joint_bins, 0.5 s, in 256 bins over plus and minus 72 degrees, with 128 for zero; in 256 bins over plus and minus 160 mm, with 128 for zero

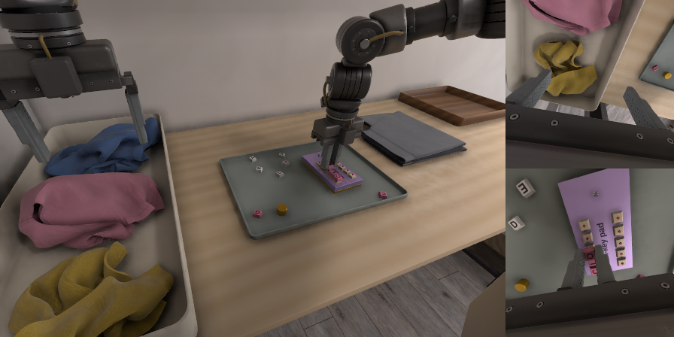R joints 103 70 -119 109 -73 -1 -30, 417 -496 59, 0 0 -100, -38 -92 0, 17. L joints 120 -11 -116 70 -70 38 150, 550 -35 251, 0 0 -100, -36 -93 0, 110. Torso joints 691. Camera 192 21 423, 56 -58 -59, -71 -70 1

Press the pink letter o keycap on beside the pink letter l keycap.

127 128 128 128 129 127 128 0 128 128 128 128 128 128 128 255 128
